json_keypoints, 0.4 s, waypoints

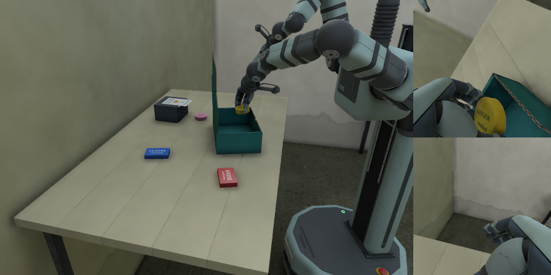R 384 -359 220, 55 -26 -80, -50 -86 -7, 81, tips 13 -10 103, 18 89 104, 3 90 105, -11 90 102. L 492 -58 99, 21 -3 -98, -1 100 -3, 48, tips 12 -10 104, 18 -70 105, 3 -70 106, -11 -64 102. Base. Camera 657 1011 525, -2 -89 -45, -100 3 -2
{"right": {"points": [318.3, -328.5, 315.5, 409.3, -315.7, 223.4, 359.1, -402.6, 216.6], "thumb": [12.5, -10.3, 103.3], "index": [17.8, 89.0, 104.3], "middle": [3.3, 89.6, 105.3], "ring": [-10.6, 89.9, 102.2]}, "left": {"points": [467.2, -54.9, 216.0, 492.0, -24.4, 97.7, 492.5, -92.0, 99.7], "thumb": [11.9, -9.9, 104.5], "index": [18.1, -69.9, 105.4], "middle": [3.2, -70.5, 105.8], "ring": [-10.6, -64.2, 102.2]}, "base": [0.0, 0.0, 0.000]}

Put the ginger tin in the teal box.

{"right": {"points": [318.3, -327.7, 315.8, 409.3, -314.9, 223.7, 359.1, -401.9, 216.9]}, "left": {"points": [466.8, -58.7, 159.5, 491.9, -35.4, 41.4, 492.0, -88.2, 42.9], "thumb": [11.6, -27.8, 101.6], "index": [17.4, -63.0, 104.6], "middle": [4.1, -59.3, 104.1], "ring": [-10.5, -62.7, 102.0]}}
